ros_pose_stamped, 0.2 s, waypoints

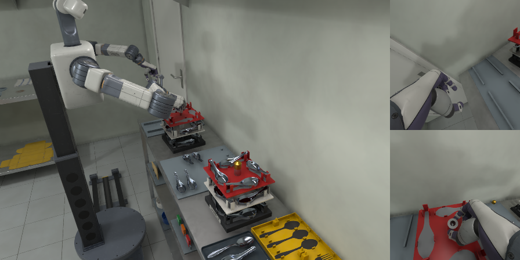R 525 -82 220, 29 41 -87, 81 -58 0, 11, tips 15 29 124, 15 66 125, 6 44 64, -10 43 57, -21 41 52. L 491 303 291, 0 1 -100, -100 0 0, 19, tips 15 -23 124, 15 -70 126, 6 -43 73, -10 -40 66, -21 -39 59. Base. Camera 8 -1467 847, 35 81 -46, 90 -42 -5
right_pose: {position: {x: 0.5251, y: -0.0821, z: 0.2197}, orientation: {x: -0.859, y: -0.442, z: -0.230, w: 0.119}}
right_gripper: {position: 0.0110}
right_thumb: {thumb_x: 0.0154, thumb_y: 0.0294, thumb_z: 0.1241}
right_index: {index_x: 0.0154, index_y: 0.0664, index_z: 0.1248}
right_middle: {middle_x: 0.0063, middle_y: 0.0444, middle_z: 0.0640}
right_ring: {ring_x: -0.0101, ring_y: 0.0425, ring_z: 0.0573}
right_little: {little_x: -0.0214, little_y: 0.0411, little_z: 0.0523}
left_pose: {position: {x: 0.4911, y: 0.3032, z: 0.2907}, orientation: {x: -0.706, y: 0.708, z: 0.003, w: 0.001}}
left_gripper: {position: 0.0188}
left_thumb: {thumb_x: 0.0149, thumb_y: -0.0229, thumb_z: 0.1245}
left_index: {index_x: 0.0150, index_y: -0.0703, index_z: 0.1259}
left_middle: {middle_x: 0.0063, middle_y: -0.0431, middle_z: 0.0735}
left_ring: {ring_x: -0.0100, ring_y: -0.0403, ring_z: 0.0659}
left_little: {little_x: -0.0213, little_y: -0.0388, little_z: 0.0591}
base: {forward: 0.0000, left: 0.0000, turn_left: 0.000}

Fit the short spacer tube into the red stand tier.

right_pose: {position: {x: 0.5251, y: -0.0821, z: 0.2067}, orientation: {x: -0.859, y: -0.442, z: -0.230, w: 0.119}}
right_gripper: {position: 0.0000}
right_thumb: {thumb_x: 0.0153, thumb_y: 0.0370, thumb_z: 0.1226}
right_index: {index_x: 0.0162, index_y: 0.0605, index_z: 0.1236}
right_middle: {middle_x: 0.0063, middle_y: 0.0445, middle_z: 0.0640}
right_ring: {ring_x: -0.0102, ring_y: 0.0428, ring_z: 0.0572}
right_little: {little_x: -0.0210, little_y: 0.0411, little_z: 0.0523}
left_pose: {position: {x: 0.4913, y: 0.3034, z: 0.2907}, orientation: {x: -0.706, y: 0.708, z: 0.003, w: 0.001}}
left_gripper: {position: 0.0184}
left_thumb: {thumb_x: 0.0150, thumb_y: -0.0225, thumb_z: 0.1245}
left_index: {index_x: 0.0149, index_y: -0.0698, index_z: 0.1259}
left_middle: {middle_x: 0.0059, middle_y: -0.0436, middle_z: 0.0729}
left_ring: {ring_x: -0.0100, ring_y: -0.0404, ring_z: 0.0657}
left_little: {little_x: -0.0209, little_y: -0.0388, little_z: 0.0592}
